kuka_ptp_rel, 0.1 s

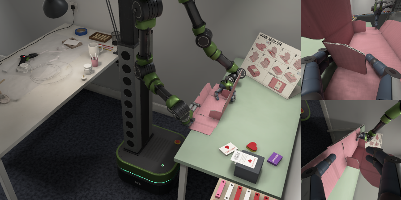R joints 29 -11 97 27 -96 -113, 369 -187 870, 10 93 -36, 2 36 93, 73, tips 0 -46 146, 12 44 147, -12 44 147. L joints 13 19 34 51 -110 -49, 466 91 820, 23 -95 -22, -96 -20 -17, 73, tips 0 45 145, 12 -44 146, -12 -45 147. Torso joints 714. Base. Camera 803 -1580 2052, -37 71 -60, 89 46 0

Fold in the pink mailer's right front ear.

R: PTP_REL {A1 0.65, A2 -1.44, A3 0.27, A4 -0.39, A5 -1.09, A6 4.05}
L: GRIP(82.4)
L: SET_index({index_x 0.0, index_y -0.4, index_z 1.1})
